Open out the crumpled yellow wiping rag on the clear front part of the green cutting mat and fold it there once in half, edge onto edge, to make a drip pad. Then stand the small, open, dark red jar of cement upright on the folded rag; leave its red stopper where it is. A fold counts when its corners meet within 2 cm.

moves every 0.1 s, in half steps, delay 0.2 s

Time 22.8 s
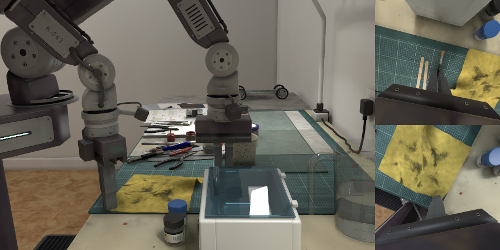C515 R458586425500600501555501416000e412477413 L516585439499600500400499507006e479466447

hold
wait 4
L500504500
hold
L500502502
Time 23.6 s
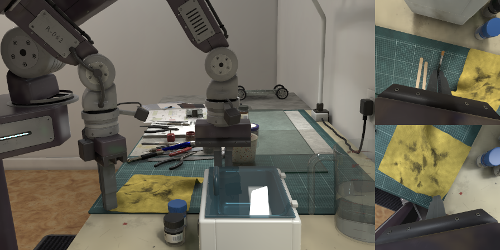C515 R458586425500600501555501416000e412477413 L516586439500600500400500508006e479467447

hold
hold
R498504498 L500504502500500500514
R498496500 L500502502
R500482502498496500500 L500494502
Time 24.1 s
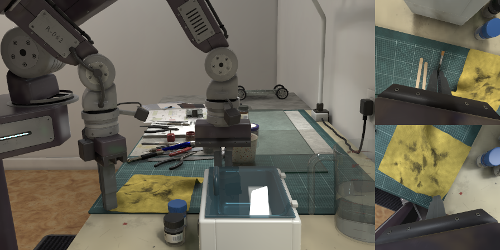C515 R458586425500600501555501416000e412477413 L516586438500600500400500508006e479467447

R502472504498492500500 L498482504
R500472506498486500500 L496470506500498500500
R501478508500480500500 L495464508500494500500
R501486510500472500500 L489470517498486500500
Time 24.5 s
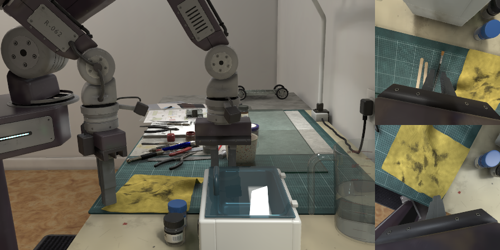C515 R458583425500600500557500418000e410475413 L516585438500600500400500508020e478466447

R503490510500466500500 L480482528498478500500
R501492512500464500500 L473496536500470502500
R501492512500464500500 L469506540500466502500
R501494512498464500500 L467510543500464500500
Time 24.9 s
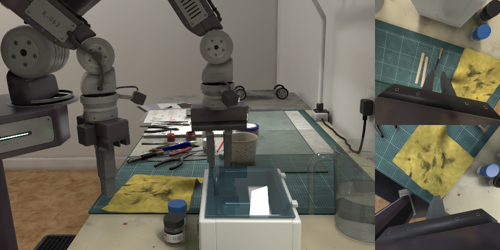C515 R458579426500600500572500431000e409473413 L514578441500600499400500498020e474460449

R501494510498464500500 L465510545500464500500
R501494510500464502500 L465510545500464502500
R501492510500466502500 L469510542500464502500
R501494510500468500500 L473510536500468500500
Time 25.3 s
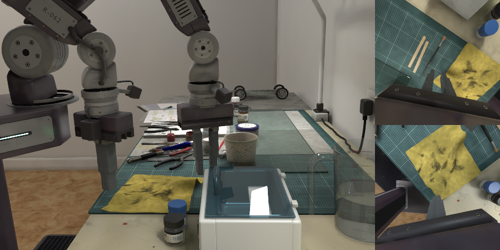C515 R458577428500600499588500452000e409473414 L507579450500600499404500473020e472458454

R503494510500470500500 L478508530500476500500
R501496508500478500500 L487506519500486500500
R500500506500486500500 L495504510
R500502504500492500500
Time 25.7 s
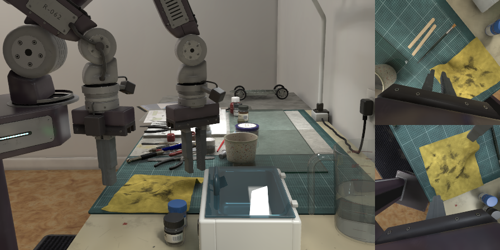C515 R458575429500600500597500474000e408472415 L501580457500600499412500452020e470457458

L498502504500500502500
hold
hold
R502502504498500500528 L500510502500500500508
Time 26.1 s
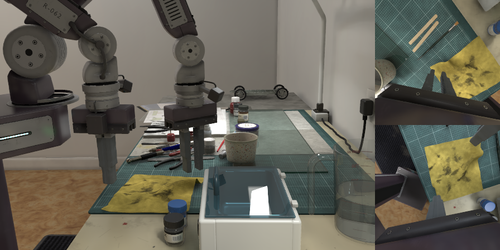C515 R458575430500600500598500481000e408472415 L500580458500600499414500449020e470457459

L498518500
R500502502 L496526500
R500502502 L496530500500500500500
L498526502
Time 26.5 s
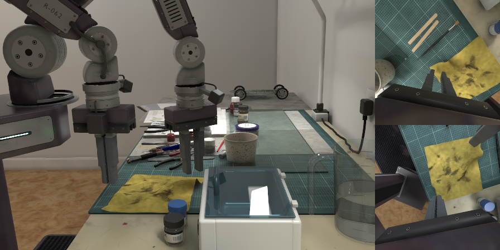C515 R458575430500600499598500481018e408473415 L500582458500600500414500449028e471458459

L500520506
L503512518500496500500
L506508528500492500500
L511508533500488500500
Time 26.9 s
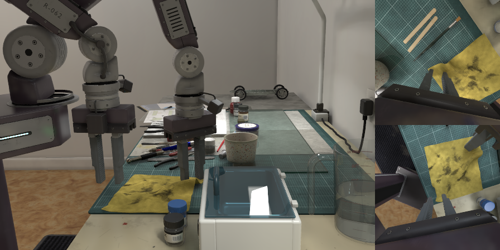C515 R458574430500600499598500481028e408472415 L499586457500600500414500449027e474461459

L511504533500488500500
L506492528500492500500
L499478518500492502500
L491468511500488504500
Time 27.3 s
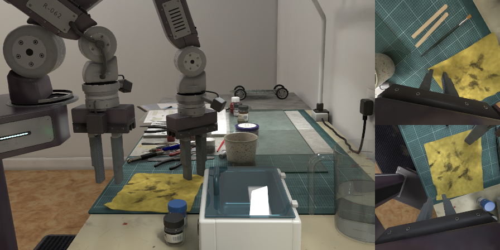C515 R458575430500600499598500481028e408473415 L501586462500600500418500443028e474461462

L483470509500480504500
L477480508500472504500
L473490508500466506500
L471496508501464508500
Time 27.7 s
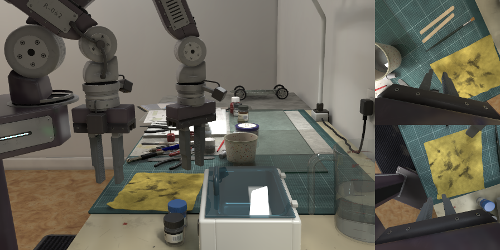C515 R458574430500600499598500481028e408472415 L499581465499600500423499436028e470457463

L471498508501462508500
L471498508501462508500
L471498508501464508500
L471498508501464508500
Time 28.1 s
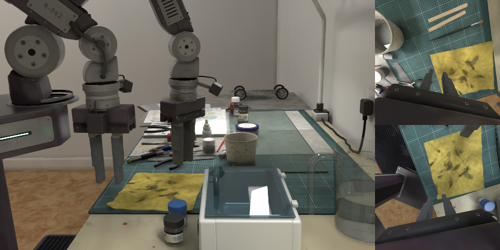C515 R458574430500600499598500481028e408472415 L493579466494600500443496418028e468455464

L471498508501462508500
L471498508500462506500
L473498508500464506500
L473496508501464508500
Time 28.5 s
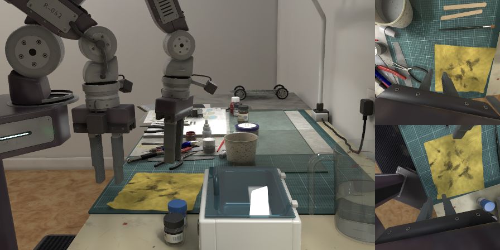C515 R458574430500600499598500481028e408472415 L487577467489599498467495406028e466454465

L473496508501464508500
L470498506501462508500
L470498506501462508500
L473498508501464508500
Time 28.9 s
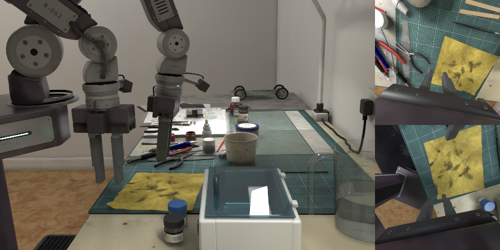C515 R458574430500600499598500481028e408472415 L481576468486599495494494400028e464453467

L473498508500464506500
L470498506500464506500
L470496506501464508500
L470496506501462508500
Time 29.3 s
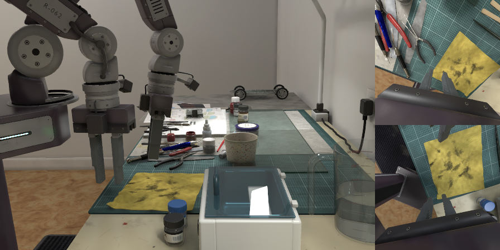C515 R458575430500600499598500481028e408472415 L475575469483598491521495402028e462451469

L475498508501462508500
L475498508500466506500
L476498506500470506500
L482500505500476506500
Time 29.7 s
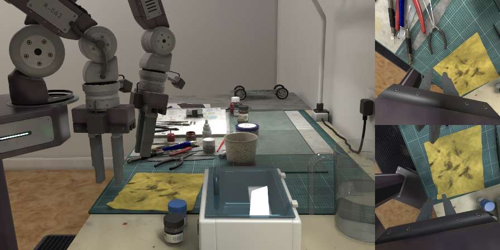C515 R458574430500600499598500481028e408472415 L469574470481597487548498412028e459450471

L488502505500486504500
L494502504500494502500
hold
hold
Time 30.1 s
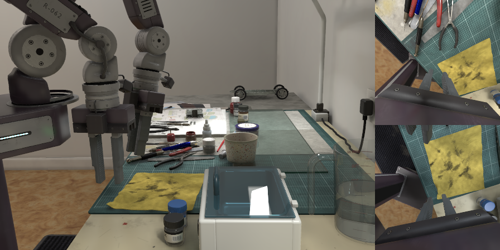C515 R458574430500600499598500481028e408472415 L465573470480597484562500422028e457450473

R500514502 L500514500
R500528500 L500528496
R500542498 L500544494500498500500
R502550498 L500554496
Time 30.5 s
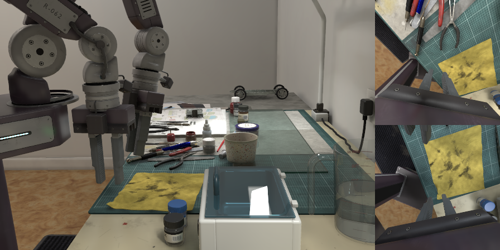C515 R458575430500600499598500481028e408473415 L465574470480597484563500422028e457450473

R502546500 L500550498
R502536502 L500538500
R500522502 L500522502
R500512502 L500512502
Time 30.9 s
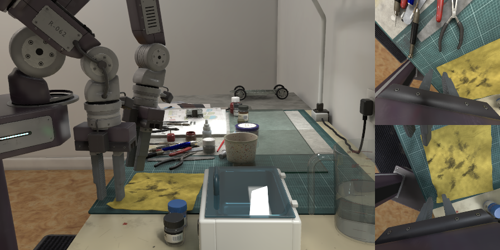C515 R458584429499600499598500481028e411478416 L464584469479596484564500423028e465457476

hold
L500508502
hold
hold
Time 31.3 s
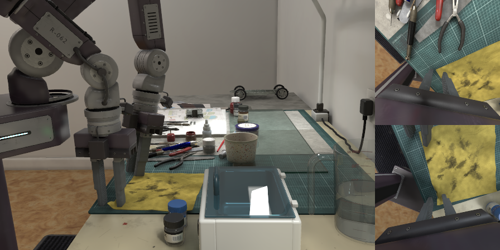C515 R458587429500600499598500481028e412479416 L464586468480597484564500423028e467459477

R500508502500500502472 L500508502500500500472
hold
hold
R498508502
hold
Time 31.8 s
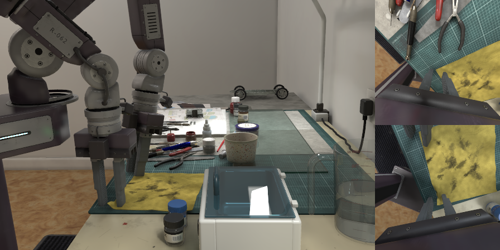C515 R459587429500600499598500481020e412479416 L464586468481597484564500423027e467458477

hold
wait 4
R498500502 L502500504
R502488502500500500500 L504488504500498502500
R508474501 L508476501502496502500
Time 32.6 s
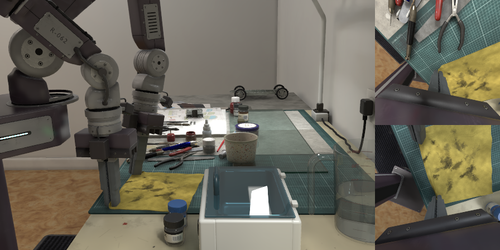C515 R459587429500600499598500481003e412479416 L464586468481597484563500423001e467458477

R512464501502502498500 L512468499502494502500
R518460501 L520462496502492502500
R526458498500502498500 L528458498504488502500
R536460497500504496500 L536460495506484502500
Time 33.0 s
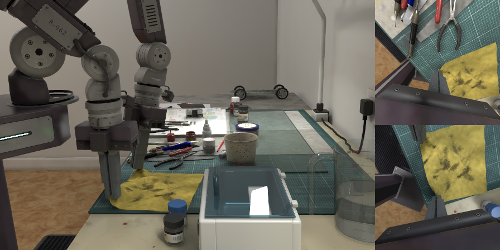C515 R460582429501600500598499481002e410476415 L466581468480597485566501425001e464455474

R542466497502506494500 L544466495508480501500
R542474497502506494500 L544476493508480501500
R538486497502504494500 L540488495508482501500
R526494500 L528496498506488502500
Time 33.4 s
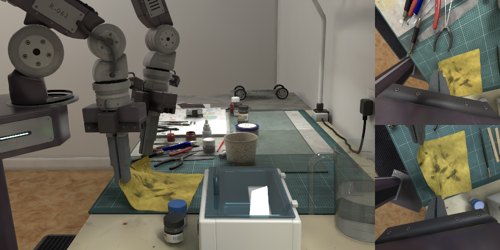C515 R467573427504600501597497478002e410475413 L473572467481597487573506432001e459450469

R514500503500502496500 L514500501
hold
hold
hold
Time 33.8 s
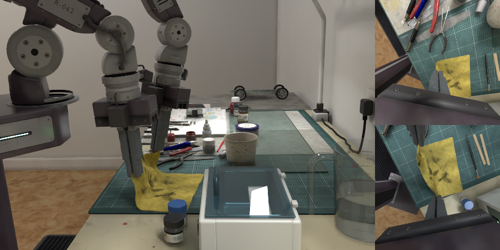C515 R472570427507600502597494476002e412477412 L479570465481598490579510440001e460450466

L500504502
L500506502
hold
hold
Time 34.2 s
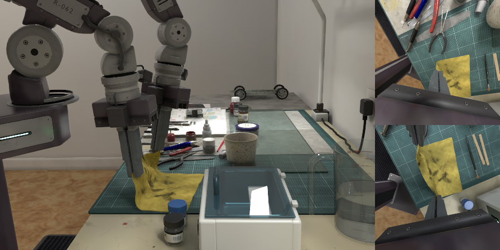C515 R472570427507600502597493475002e411477412 L479570465481598490579509439001e460450466

hold
R516506499502502498500 L518508499502492502500
R532512498502504496500 L536514493506484502500
R546522494502504494500 L549522490508480501500
R550530492501504492500 L555530490510478501500
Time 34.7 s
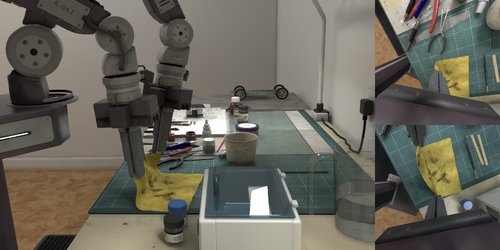C515 R474571426508600502596493474002e412477412 L481571465480598490581511443001e461451466

R550538492501506492500 L555538490510478503500
R548540494501506492500 L551542490510480501500
R542536497502504494500 L544538493508482501500
R534528497502504494500 L536530493506484500500
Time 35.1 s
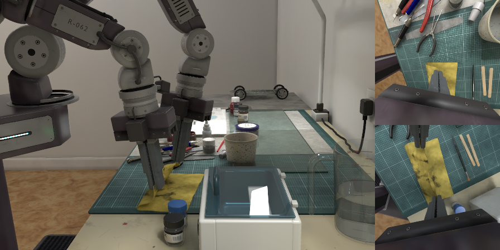C515 R484577424513599503595489471002e416487411 L492577462479598495589517457001e470457463

R526522498 L528522496506488500500
R518514499500502496500 L518514499504492500500
R510508501 L510508499
L504504502
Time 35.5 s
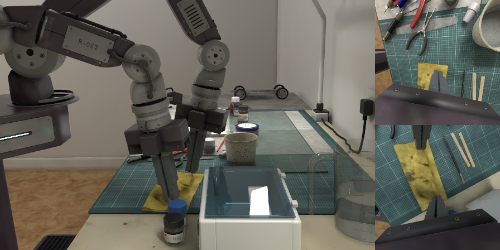C515 R490583423516599504594486469002e419498410 L499582460479598498593519467001e477464461

hold
hold
hold
hold
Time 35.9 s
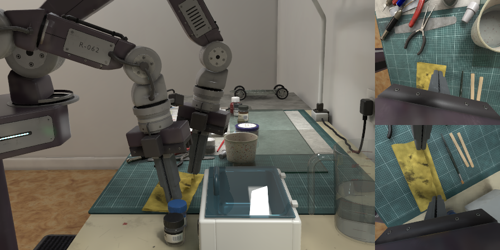C515 R491583423517599503594485468002e419499410 L500583460479598498593519468001e478465461

L500502504
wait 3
R500504502500500500511 L500502502500500500513
hold
R502502504
hold
R504502502 L504504502
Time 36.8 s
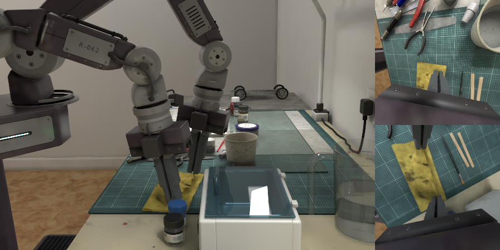C515 R491583423517599504594485468013e419499410 L500583460479598498593519468014e477465461

R510504499500500496500 L508504501500500496500
R518506499501500492500 L516508499501500492500
R526506498501502488500 L526512498501500488500
R530506498501502488500 L528514498501500488500
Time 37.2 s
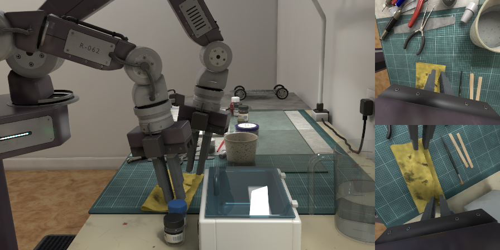C515 R492583423518598504594484468013e420500410 L501583460480598498593518468014e478465461

R524508498501500490500 L524514498501500490500
R514502499502500494500 L516506499
R502490500 L504492502500500496500
R492468501 L496474504500502498500
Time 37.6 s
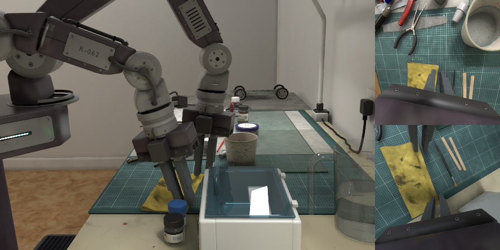C515 R497584422526597505592477467013e420500409 L506585459488599499594511468014e478466459

R478450498500502502500 L490458505500504500500
R461438487501504508500 L490452507498510500500
R444434470499508516500 L494458506496520500500
R433434457500512520500 L497466508496530502500
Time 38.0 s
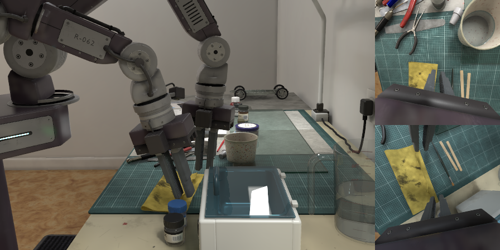C515 R495578421526596505591477467013e418492408 L506580459489599500594510467014e475462459

R430438449502516520500 L499472508496536502500
R433444437501520518500 L501474508496538502500
R438452425503522514500 L501476508496538500500
R445458414503526512500 L499476510494538500500
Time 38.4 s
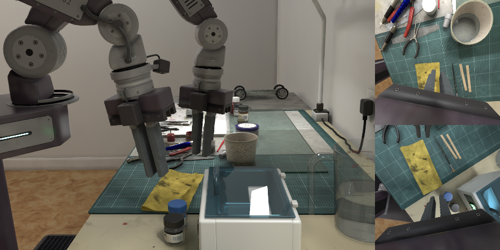C515 R483564413516599504590487459013e412475404 L505571460489599499586509449014e470457459

R451462409503528510500 L497476510494540502500
R453464409503528508500 L499476508496540502500
R455466413503526508500 L501476508496540502500
R462470427503522508500 L501476508496538500500
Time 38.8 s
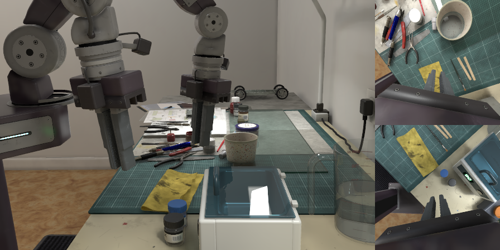C515 R471554395510599505582495443013e405463395 L505566461488599499568507427014e467454460

R474480448502516506500 L501476510496538500500
R486490471500510504500 L499476510494538502500
R493496490 L501476510494540502500
L501478510496540502500
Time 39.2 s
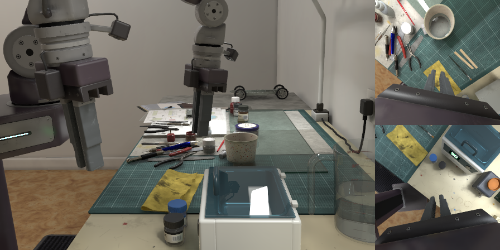C515 R463548379507600507572500431013e400458387 L505560462488599500544506410014e465452460

L499476510496538500500
L499476508496538500500
L499478508496536502500
L501482508496530502500
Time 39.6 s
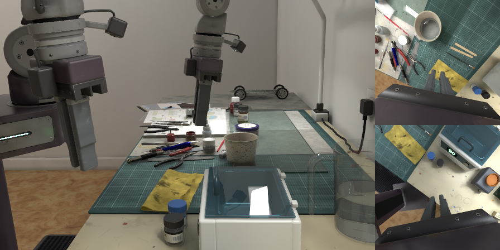C515 R462547378506600506571501430013e399457386 L505554464487599500516503401014e462450460

L502488506496522500500
L500494504498512500500
hold
R500502502
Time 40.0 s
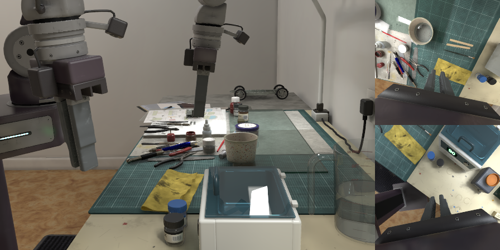C515 R462547378506600506571501430013e399457386 L505550465486599501494500400014e460449460

L500504504
hold
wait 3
L498516500500502498510
L494534496500504496500
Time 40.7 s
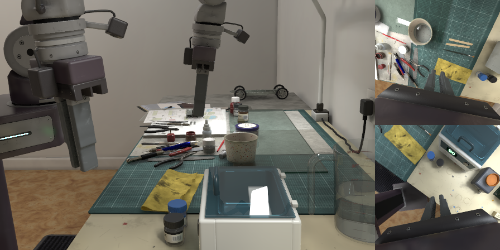C515 R462547378506600506571501430013e399457386 L504549465486599501492500400014e460449460

L489560493498506494500
L485582491497508490500
L483596489499510486500
L481600487499510486500
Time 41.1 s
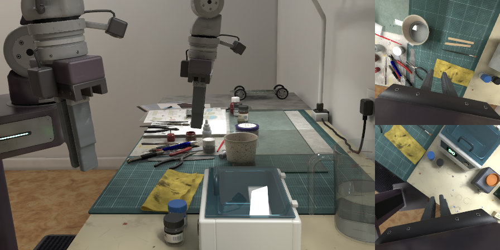C515 R462547378506600506571500430013e399457386 L503558463489599501489500401024e461450460

L483594487497508488500
L487582491497506492500
L494564496500504494500
L498544500
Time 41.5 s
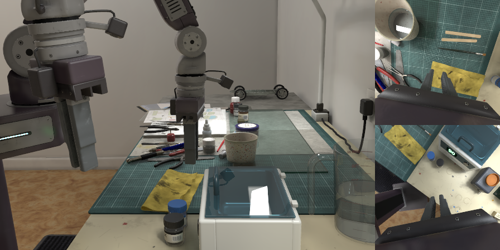C515 R462547378506600506571500430013e399457386 L499578460498600500483500402024e468455460

L500524502
L500512504
L500506504
hold
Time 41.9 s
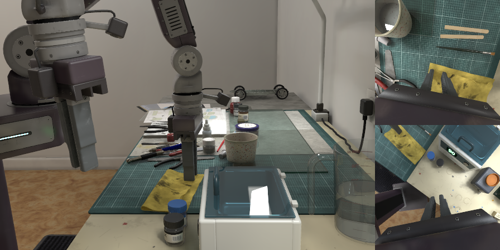C515 R462547378506600506571501430013e399457386 L499586460500600500481500402024e473460460

hold
L500504504498500500490
L500504504498500500490
L500504504500500500490
L500504504500500500492
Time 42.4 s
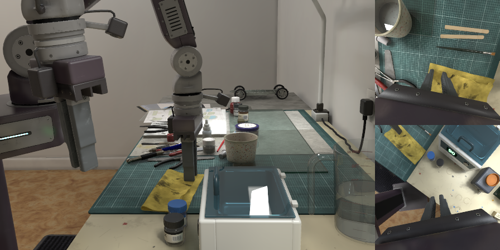C515 R462547378506600506571501430013e399457386 L499586460500600500481500402024e474460460

L500504502500500500493
hold
L500504502498500500495
hold
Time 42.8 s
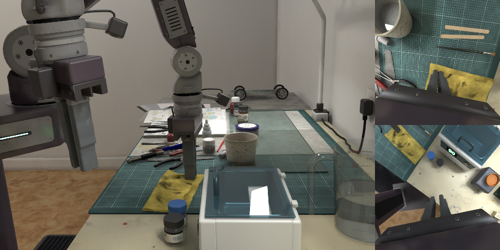C515 R462547378506600506571501430013e399457386 L499586460500600500482500402005e474460460

L500504504
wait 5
L500502504
L500500504
L500498504
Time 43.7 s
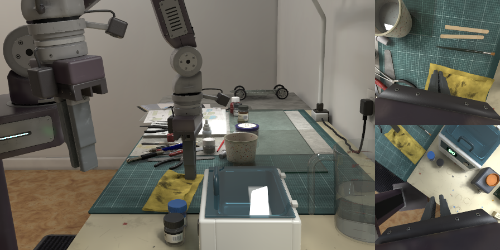C515 R462547378506600506571501430013e399457386 L499586460500600500482500402002e474460460

L500496502
hold
L500498504
L500500504
